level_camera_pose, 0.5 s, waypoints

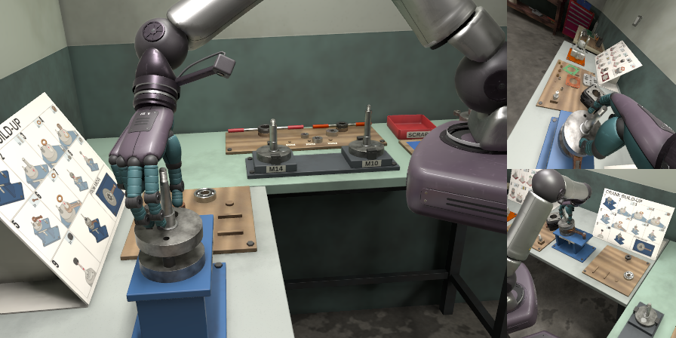R -129 296 565, 12 99 -8, -28 -4 -96, 52, tips 15 16 124, 23 83 125, 6 83 125, -10 40 65, -22 40 59. Base. Camera 491, -1 40 92, 100 4 0
R468574391512599492472496404052t500500500i500500500m500500500r500500500l500500500 B500500500

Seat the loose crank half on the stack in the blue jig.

R468574391501600495502495400063t500491499i500503500m501503500r500500501l500500501
